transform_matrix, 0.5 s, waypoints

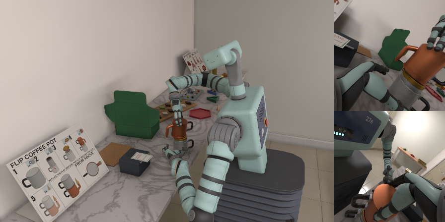R 366 -48 192, -23 0 -97, -22 97 6, 69, tips 11 -2 105, 18 79 107, 3 79 106. L 369 16 63, -4 -99 -17, -100 4 -1, 81, tips 13 13 102, 18 -91 103, 4 -93 104. Base. Camera -120 1182 832, 38 -83 -40, -91 -40 -3
right matrix: -0.947 -0.220 -0.234 0.366 -0.227 0.974 0.002 -0.048 0.227 0.055 -0.972 0.192; gripper: 0.069; thumb: 0.011 -0.002 0.105; index: 0.018 0.079 0.107; middle: 0.003 0.079 0.106
left matrix: -0.013 -0.999 -0.041 0.369 -0.165 0.043 -0.985 0.016 0.986 -0.006 -0.166 0.063; gripper: 0.081; thumb: 0.013 0.013 0.102; index: 0.018 -0.091 0.103; middle: 0.004 -0.093 0.104
base: 0.000 0.000 0.000

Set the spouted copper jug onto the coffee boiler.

right matrix: -0.934 -0.211 -0.287 0.366 -0.220 0.976 -0.003 -0.048 0.281 0.061 -0.958 0.171; gripper: 0.054; thumb: 0.011 0.023 0.106; index: 0.015 0.067 0.108; middle: 0.005 0.065 0.105
left matrix: -0.013 -0.999 -0.041 0.369 -0.166 0.043 -0.985 0.016 0.986 -0.006 -0.166 0.064; index: 0.018 -0.092 0.102
